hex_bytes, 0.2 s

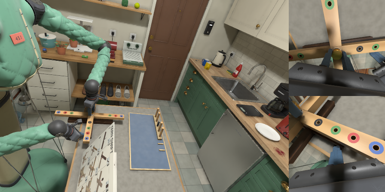R -213 850 681, 45 74 50, 75 0 -67, 0. L -199 778 822, 1 100 0, -22 0 -97, 31. Camera 872, 12 57 82, 98 -21 0

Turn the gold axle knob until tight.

8007FF800800800800FFF7FE8008088147F9CCCFFD
